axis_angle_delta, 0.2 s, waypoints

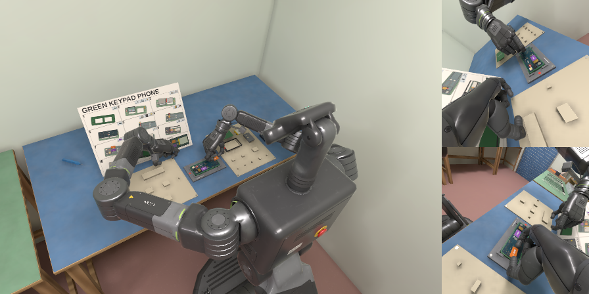R 447 -55 26, -17 -4 -98, -13 99 -2, 11, tips 17 28 107, 18 64 108, 6 44 67, -10 41 60, -21 40 55. L 533 145 32, 0 0 -100, -9 100 0, 29, tips 16 -16 107, 16 -78 108, 6 -44 74, -10 -40 66, -22 -39 60. Base. Camera -212 437 1015, 53 -41 -74, -54 -84 9

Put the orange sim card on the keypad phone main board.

right position: 0.8 4.8 -0.3; rotation: -0.07 -0.07 -1.00 4.2; gripper: 0.7; thumb: 0.0 0.2 -0.1; index: 0.0 -0.4 -0.2; middle: 0.0 0.0 0.0; ring: 0.0 0.0 0.0; little: 0.0 0.0 0.0
left position: 0.0 0.0 0.0; gripper: 3.0; thumb: 0.0 -0.1 0.0; index: 0.0 0.0 0.0; middle: 0.0 0.0 0.0; ring: 0.0 0.0 0.0; little: 0.0 0.0 0.0
base: 0.0 0.0 0.0
